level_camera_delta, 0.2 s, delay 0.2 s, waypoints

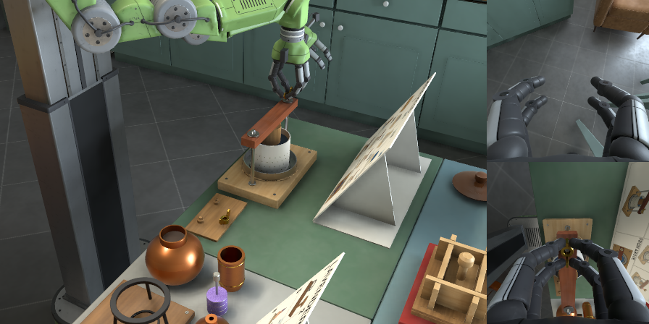R 125 667 1315, 0 100 0, 88 0 -47, 3, tips 19 -9 147, 18 9 146, -18 8 146, -18 -11 146. L 255 748 1728, 55 77 33, 52 0 -85, 69, tips 19 43 147, 18 -43 146, -18 -42 147, -18 43 146. Base. Camera 1676, 0 56 83, 100 -1 0

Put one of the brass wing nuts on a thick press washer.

R500500499500500500510t500495499i500505500m500506500r500496501 L500500500500500501501t500501500i500500500m500500500r500500500 B500500500
